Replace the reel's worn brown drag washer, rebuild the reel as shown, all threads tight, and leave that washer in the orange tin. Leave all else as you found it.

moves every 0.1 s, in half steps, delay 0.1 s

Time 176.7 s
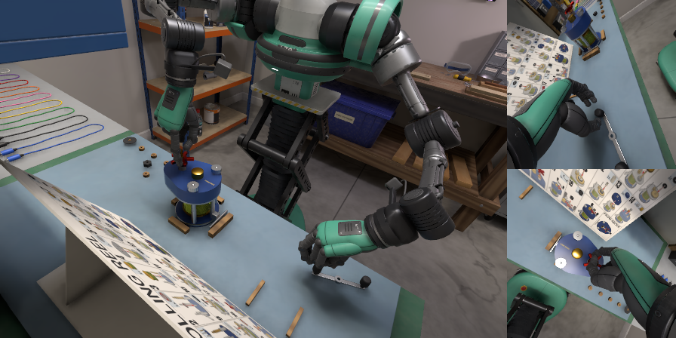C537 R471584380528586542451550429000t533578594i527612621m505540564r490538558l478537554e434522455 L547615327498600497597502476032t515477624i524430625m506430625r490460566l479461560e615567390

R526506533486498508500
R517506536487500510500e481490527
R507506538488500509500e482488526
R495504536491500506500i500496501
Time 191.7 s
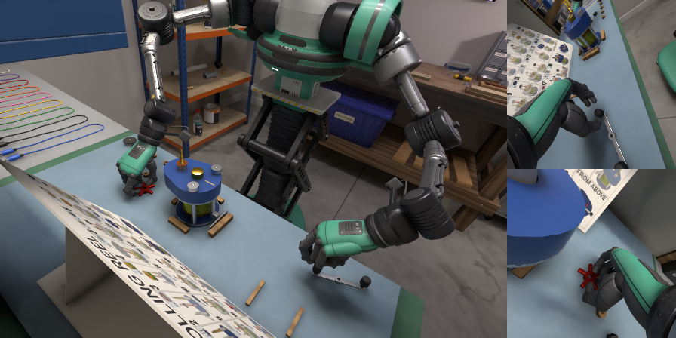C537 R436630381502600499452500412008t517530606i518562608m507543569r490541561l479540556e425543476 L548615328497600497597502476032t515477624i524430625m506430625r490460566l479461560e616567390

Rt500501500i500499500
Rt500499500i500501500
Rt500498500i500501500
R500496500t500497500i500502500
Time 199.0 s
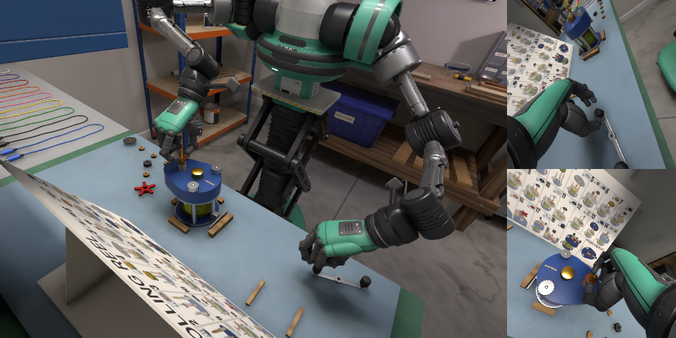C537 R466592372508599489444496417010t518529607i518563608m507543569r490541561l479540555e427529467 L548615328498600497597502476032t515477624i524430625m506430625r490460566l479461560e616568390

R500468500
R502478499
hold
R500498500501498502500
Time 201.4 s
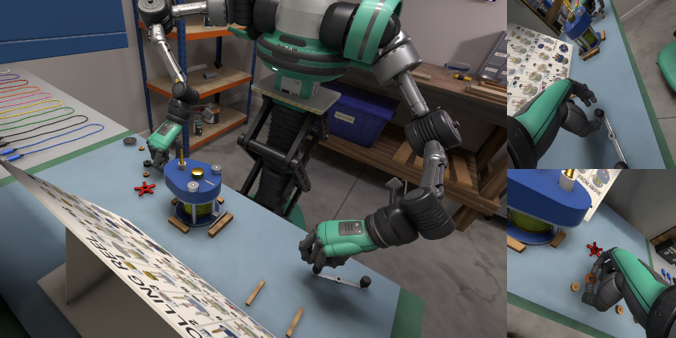C537 R449624401507600495444500417010t518529607i518563608m507543569r490541561l479540555e420539491 L548615328498600497597502476032t515477624i524430625m506430625r490460566l479461560e616567390

hold
R515502505497500499500
R529504508497500497500
R532506509
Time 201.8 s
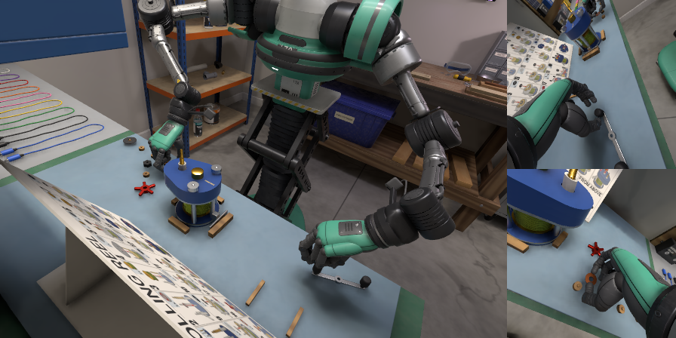C537 R451625402508599494444500417010t518529607i518563608m507543569r490541561l479540555e420540491 L548615327498600497597502476032t515477624i524430625m506430625r490460566l479461560e616567390

R529506508499500496500t499501499i500498499
R517514506
R505520502
hold
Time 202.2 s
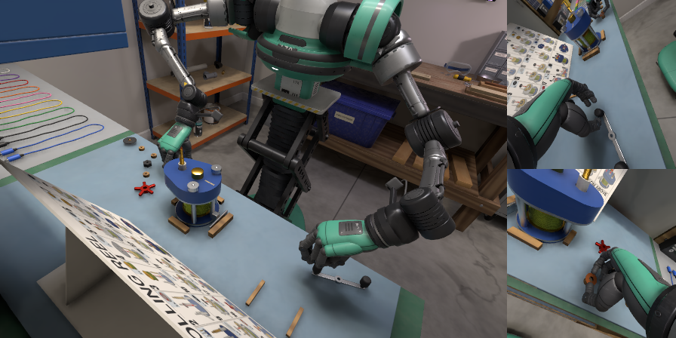C537 R456626403510599493444500417009t517529607i518563608m507543569r490541561l479540555e421542491 L548615328497600497597502476032t515477624i524430625m506430625r490460566l479461560e616567390

R500504500
hold
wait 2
Ri500499500
Rt500499500i500501500
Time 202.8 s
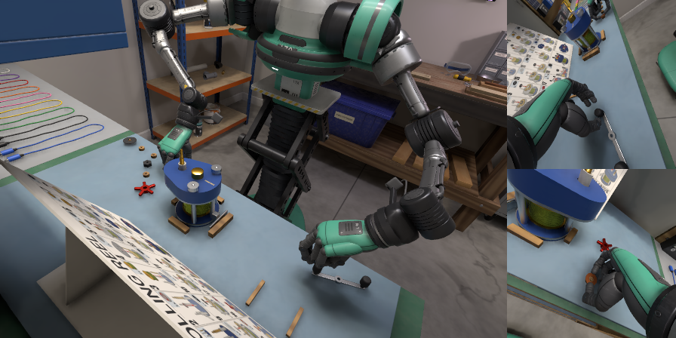C537 R456628403510599493444500417009t517529606i518563608m507543569r490541561l479540555e421543490 L548615328497600497597502476032t515477624i524430625m506430625r490460566l479461560e616567390

Rt500498500i500502500
Rt500497500i500503500
R500496500t499495500i499506500m500500501r500500501l500500501
R500482500t500496500m500500503r500500502l500500502
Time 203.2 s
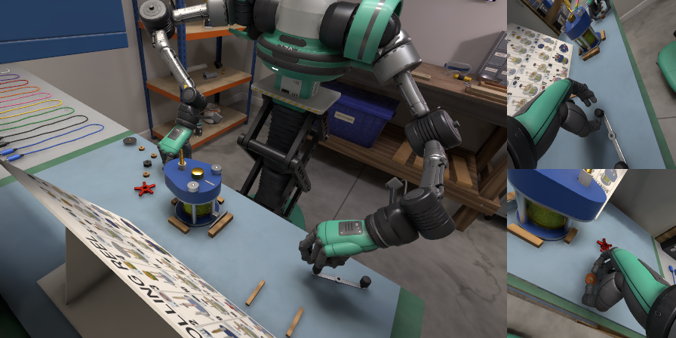C537 R456628403510599493444500417013t517526606i518566608m507543569r490541561l479540555e421543490 L548615328498600497597502476032t515477624i524430625m506430625r490460566l479461560e616567390

R500470500t500498500m500500504
R498476501r500500502l500500502
Rr500500502l500500502
R500498500m500500501
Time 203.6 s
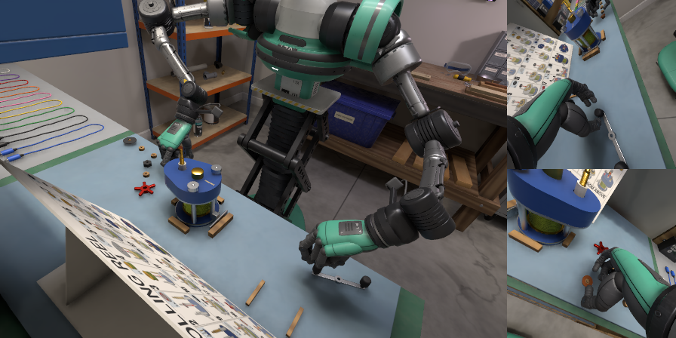C537 R456624403510599493444500417018t517523606i517570608m507543573r490541564l479539558e420541491 L548615328497600497597502476032t515477624i524430625m506430625r490460566l479461560e616567390

Rr500499501
R500496500r500499501
R501476497e497484497
R502450495e494474500
R503424492e493466505
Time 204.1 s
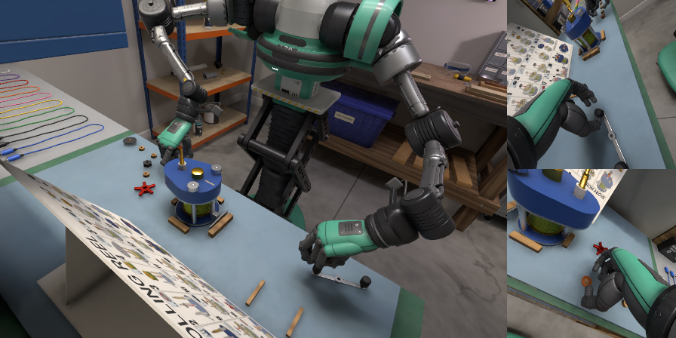C537 R456622403510599493444500417018t517523606i517570608m507543574r490540566l479540559e420540491 L548615328498600497597502476032t515477624i524430625m506430625r490460566l479461560e616567390

R503406490e494460507
R504394488e493452505
R506392487
R506396478
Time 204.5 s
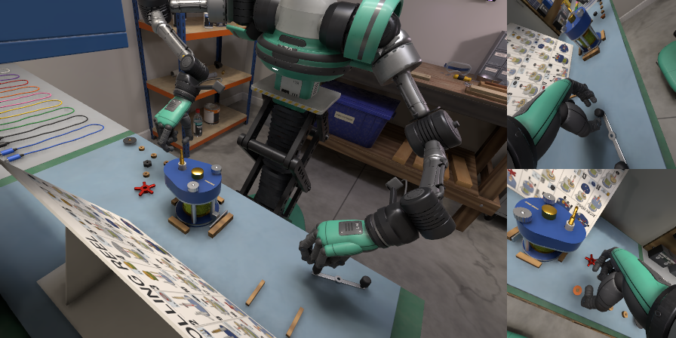C537 R457603401510599493444499417018t517523606i517570608m507543574r490540566l479540559e419532493 L548615328497600497597502476032t515477624i524430625m506430625r490460566l479461560e616567390

R512404465
R519432439
R528460418e520480415
R529484411e527488410
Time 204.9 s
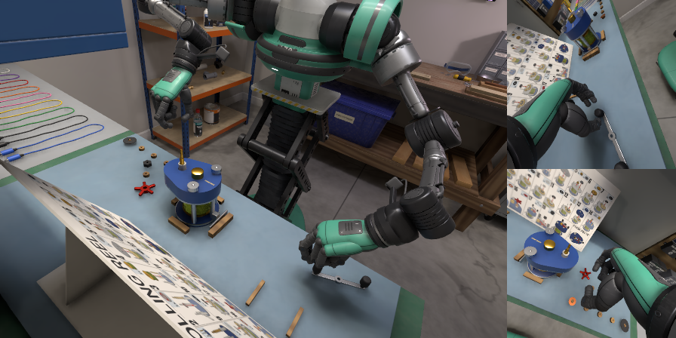C537 R458585395510599493444499417018t517523606i517570608m507543574r490540566l479540559e419525487 L548615328498600497597502476032t515477624i524430625m506430625r490460566l479461560e616568390

R525496417e530498419
R519506439e526506440
R513514463e518508463
R506534478
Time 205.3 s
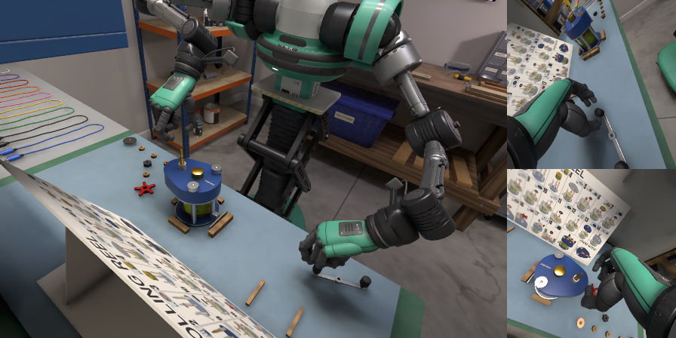C537 R464582376510599494444500417018t517523606i517570608m507543574r490540566l479540559e425524470 L548615327498600497597502476032t515477624i524430625m506430625r490460566l479461560e616567390

R505548485
R503552492
R501544497
R500526500
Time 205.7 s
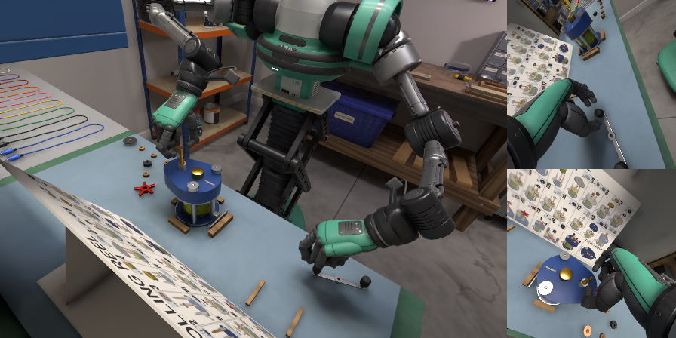C537 R466591372510599494444500417018t517523606i517570608m507543574r490540566l479540559e427528466 L548615328498600497597502476032t515477624i524430625m506430625r490460566l479461560e616567390

hold
hold
hold
R498512501
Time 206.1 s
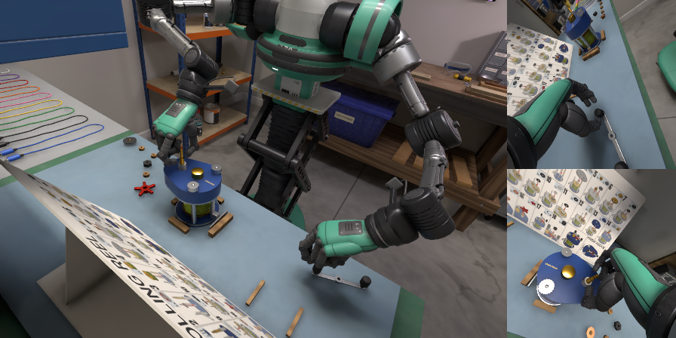C537 R466594372510599493444500417018t517523606i517570608m507543574r490540566l479540559e427530466 L548615328498600497597502476032t515477624i524430625m506430625r490460566l479461560e616567390

R498526501498500501500
R500530500496500501500e500510500
R500526500t500503500i500497500e503508497
R500514500t501508500i501491500e503508497
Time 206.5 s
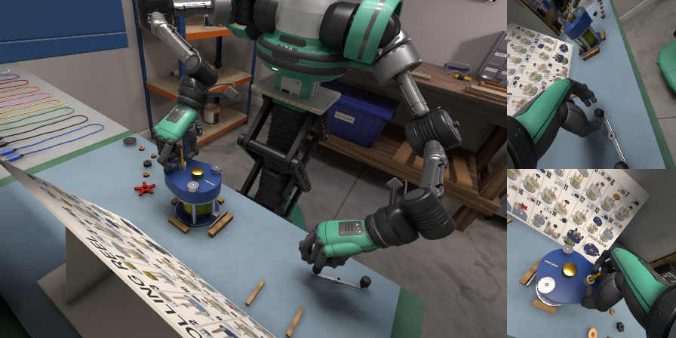C537 R466599372509599492444499417018t517523606i517570608m507543574r490540566l479540559e428532466 L548615328498600497597502476032t515477624i524430625m506430625r490460566l479461560e616567390

Rt500506500i500499499e500502500
Rt500502499i500498498m500500498r500500499l500500499
Rt500499500i500495500m500501500r500500501l500499501
Rt500501500i500496501m500500501r500500501
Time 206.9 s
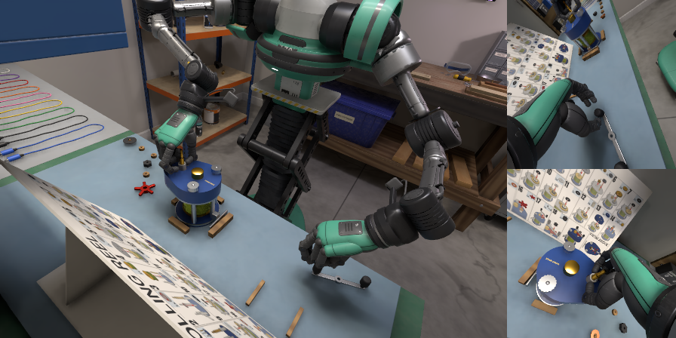C537 R466601372509599492444498417010t517529606i517566607m507543574r490540565l479540559e428532465 L548615328498600497597502476032t515477624i524430625m506430625r490460566l479461560e616568390

R500500500t500503501i500496501
Rt500504500i500498500
hold
Rt500501499i500498499m500500499r500500499l501501499
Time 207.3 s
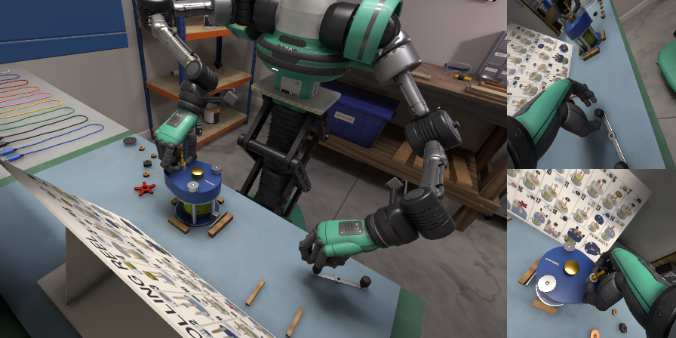C537 R466601372509599492444498417006t517531607i518561608m507543574r490540566l478539560e428532465 L548615328498600497597502476032t515477624i524430625m506430625r490460566l479461560e616567390

R500498500i501497498m500500497r500500497l501500497
R500490500t501502499i501496498l501500497
R500478500m500500497r500500497
R501472502m500500497r500500497l500500498
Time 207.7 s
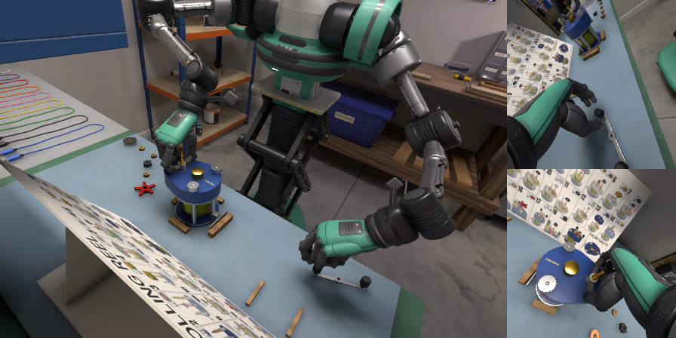C537 R466600372509599492444498417006t517531606i518561608m507543572r490540564l479539558e428532465 L548615328498600497597502476032t515477624i524430625m506430625r490460566l479461560e616567390

R501472502m500500497
R500468500m500500497r499501498l500501498
R498464501m500501498
R498462501m500501498r500501498
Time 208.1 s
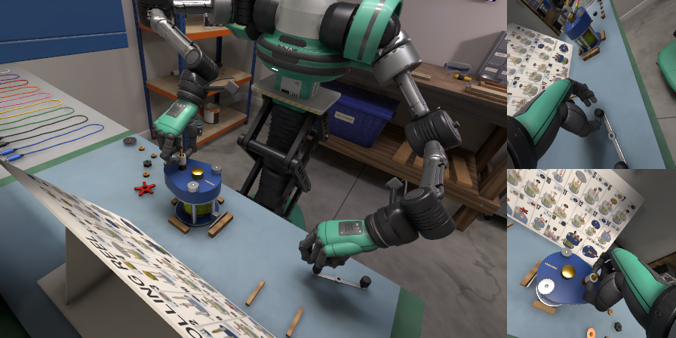C537 R466595372509599492444498417005t518532606i518560608m507543569r491540561l479539556e427530466 L548615328497600497597502476032t515477624i524430625m506430625r490460566l479461560e616567390

R500462500r500501498l500501499e497478503
R502464499e500476500
R500468500
R500478500
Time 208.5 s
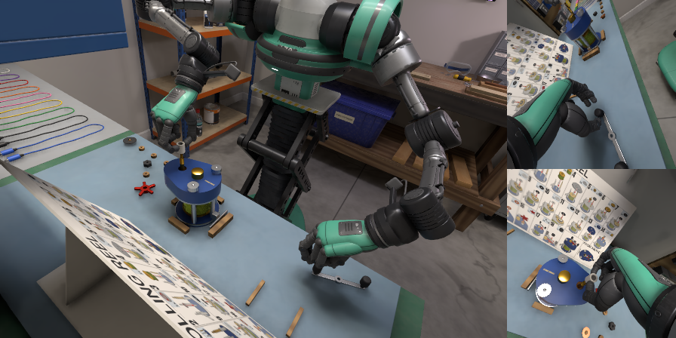C537 R465586372509599492444498417005t518532607i518560608m507544566r490541559l478541554e427526467 L548615328498600497597502476032t515477624i524430625m506430625r490460566l479461560e616567390

hold
hold
hold
R485490517
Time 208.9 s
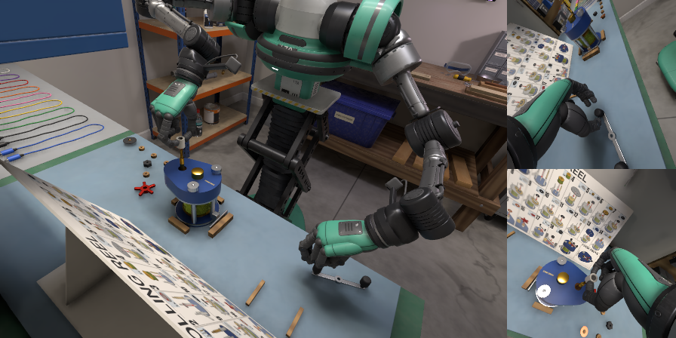C537 R465583372509599492444498417005t518532607i518560608m507544566r490542559l478541554e426524467 L548615328498600497597502476032t515477624i524430625m506430625r490460566l479461560e616567390

R467482537
R446482560
R435494575
R431514577e474502596
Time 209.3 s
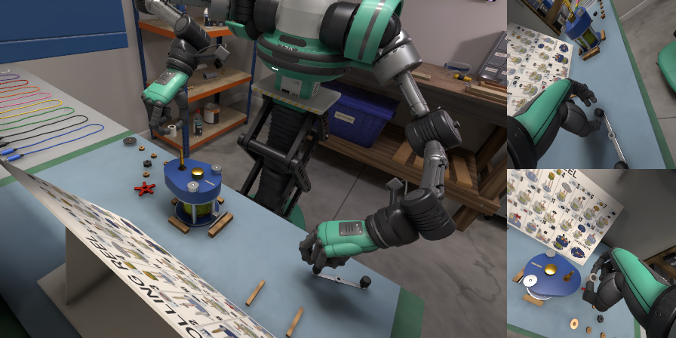C537 R457581381509599491444498417005t518532607i518560608m507544566r490542559l478541554e422524476 L548615327497600497597502476032t515477624i524430625m506430625r490460566l479461560e616567390

R437538570e483508586
R455568550e491524559
R475596529e498536527
R486608514e501540504
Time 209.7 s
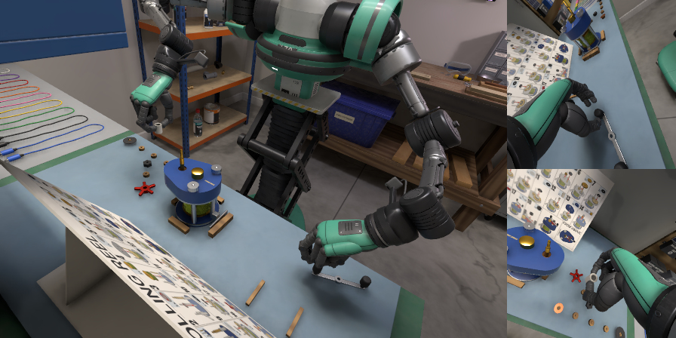C537 R447589394509599491444498417005t518532607i518560608m507544566r490542559l478541554e418526494 L548615328497600497597502476032t515477624i524430625m506430625r490460566l479461560e616567390

R492612507e504540490
R496608506e507542484
R496600506e507542486
R496580506e507536486
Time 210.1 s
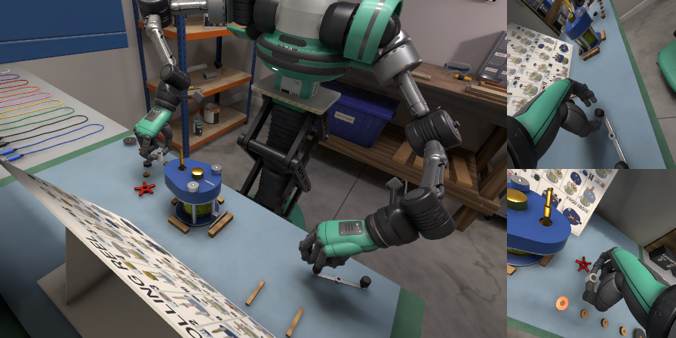C537 R444615396509599492444499417005t518532607i518560608m507544566r490542559l478541554e419535493 L548615327498600497597502476032t515477624i524430625m506430625r490460566l479461560e616567390

R499552503e506524489
R501526502
hold
R500500500t499502498
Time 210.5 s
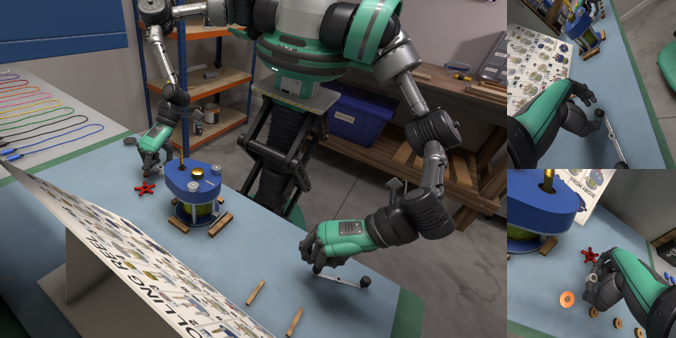C537 R444625397509599492444498417005t518532607i518560608m507544566r490542559l478541554e420540491 L548615327498600497597502476032t515477624i524430625m506430625r490460566l479461560e616567390

hold
R500500500
R500506500501502502500
R500512500503502501500
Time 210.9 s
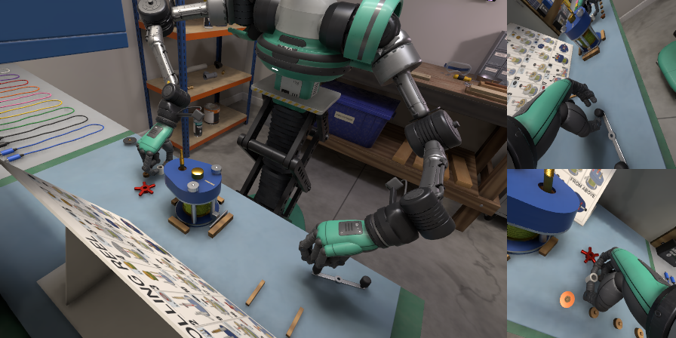C537 R444625397509599492444498417005t517532606i518561608m507544566r490542559l478541554e420540491 L548615328498600497597502476032t515477624i524430625m506430625r490460566l479461560e616567390

R500516500503500501500
R498514501503500501500
R498508501
R500502500
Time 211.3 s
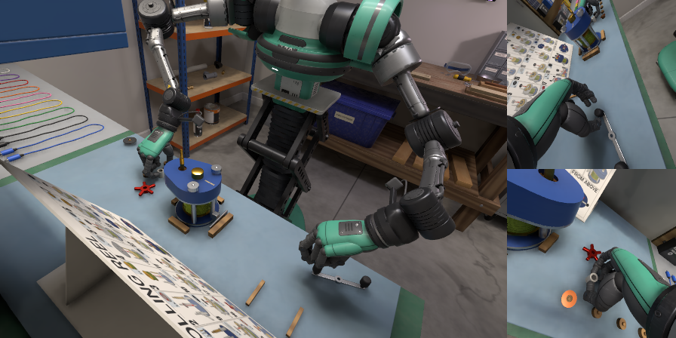C537 R444628397508599493444499417005t517532606i518561608m507544566r490542559l478541554e421542489 L548615328498600497597502476032t515477624i524430625m506430625r490460566l479461560e616567390

hold
hold
Rt500501499i500497499
Ri500499500
Rt500499500i500501500
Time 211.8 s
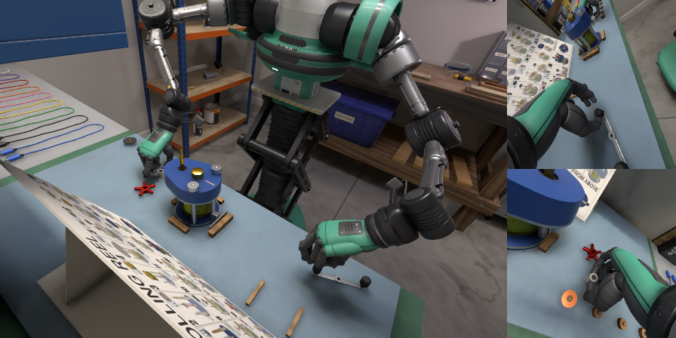C537 R444628397508599493444499417005t517532606i518561608m507544566r490542559l478541554e421542489 L548615328498600497597502476032t515477624i524430625m506430625r490460566l479461560e616567390

Rt500498500i500501500
Rt500497500i500502499
R500496500t500497500i500502499
R500482500t500495501i500506500m500500501r500500501l500500501
